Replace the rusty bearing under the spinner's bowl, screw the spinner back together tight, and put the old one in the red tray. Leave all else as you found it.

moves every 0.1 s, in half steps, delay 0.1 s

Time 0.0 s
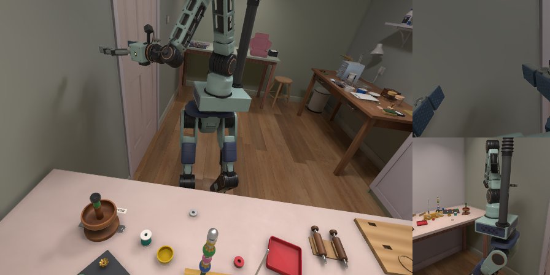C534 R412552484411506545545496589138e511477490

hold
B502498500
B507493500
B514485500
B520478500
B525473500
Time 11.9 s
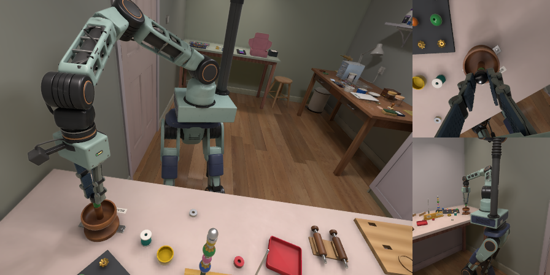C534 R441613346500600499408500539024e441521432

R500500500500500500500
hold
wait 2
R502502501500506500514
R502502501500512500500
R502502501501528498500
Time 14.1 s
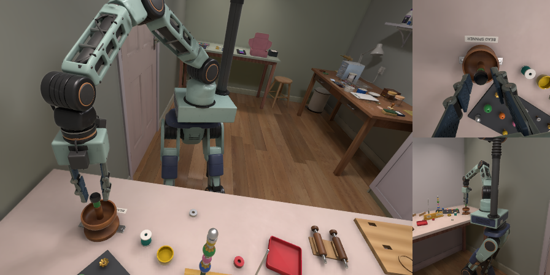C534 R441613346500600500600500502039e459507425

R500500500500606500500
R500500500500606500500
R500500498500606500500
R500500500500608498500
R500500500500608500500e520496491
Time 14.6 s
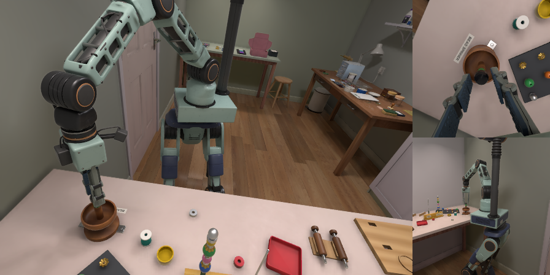C534 R441613346500600500555500416039e466505422

R498500500500608500500
R498500500500606500500
R500498500500606500500
R502498500500606500500
R500500500500606500500
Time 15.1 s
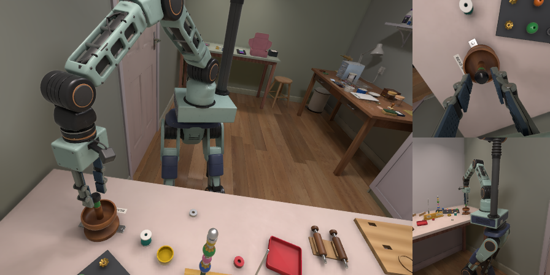C534 R441613346500600500457500410039e473504418

R500500500500606500500
R500500500500606498500e520500491
R500500500500608498500
R498502500500604500500
R500500498500584500500
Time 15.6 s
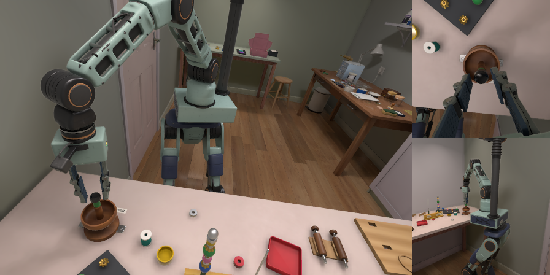C534 R441613346501600500401501489039e480504415

R500500500500562500480
R500500500500536500500
R500500500500516502500
hold
R500500500500496500500
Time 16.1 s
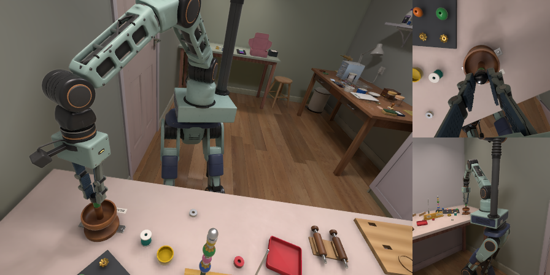C534 R441613346500600500405500530026e483505414

R500500500500476500500
R500500500500452500500e482496509
R500500500500424500490
R500500500500402500500
R500500500500394500500
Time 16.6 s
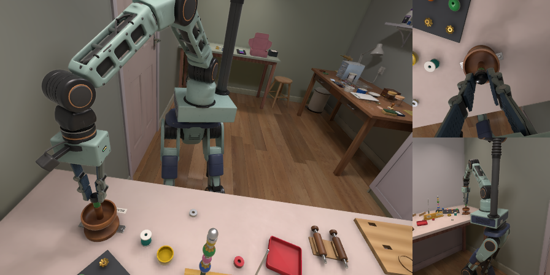C534 R441613346500600500401500486025e478504416

R500500500500392500500
R500500500500390500500
R500500500500390500500e469500516
R500500500500392500500
R500500500500390500500
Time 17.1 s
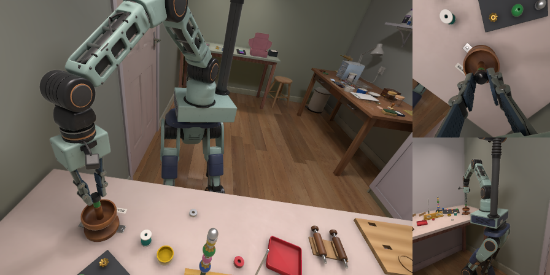C534 R441613346500600500461500408025e471504419

R500500500500392500500
R500500500500394500500
R500500500500390500500e469506516
R500500502500390500500
R500500502500392500500
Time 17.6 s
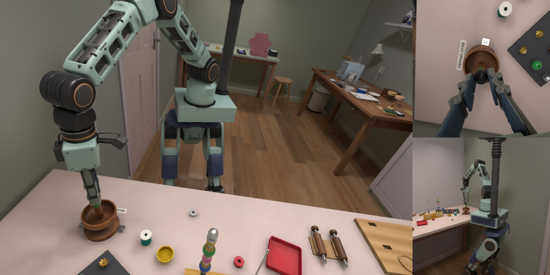C534 R441613346500600500559500419025e464506423

R500500502500390500500
R500500502500392500500
R500500502500392500500
R502500501500392500500e470514514
R502500501500392500500
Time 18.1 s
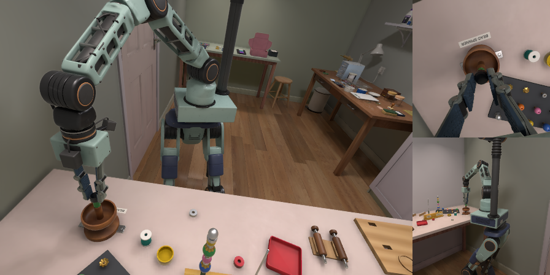C534 R441613346500600500600500509025e457508426

R502500501500392500500
R502500501500392500500
R502500501500392500500
R502500501500392500500e472516511
R502500501500392500500
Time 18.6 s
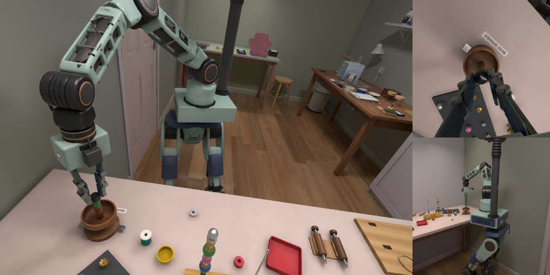C534 R441613346500600500544500590025e450512428

R502500501500392500500
R502500501500392500500
R502500501500390498500e474522511
R502500501500392498500
R502500501500396500500
